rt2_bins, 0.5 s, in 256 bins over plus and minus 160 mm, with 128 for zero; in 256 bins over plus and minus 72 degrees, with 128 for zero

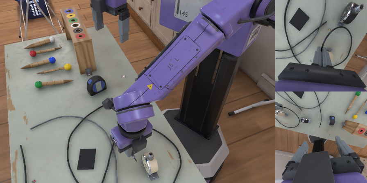R 399 -144 296, 0 0 -100, 0 -100 0, 94. L 570 79 84, -5 -12 -99, -96 27 1, 6. Base. Camera 834 335 681, -54 -46 -71, -65 76 0

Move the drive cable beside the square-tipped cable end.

0 128 128 128 128 128 128 0 117 104 158 100 136 157 255 128 128 128
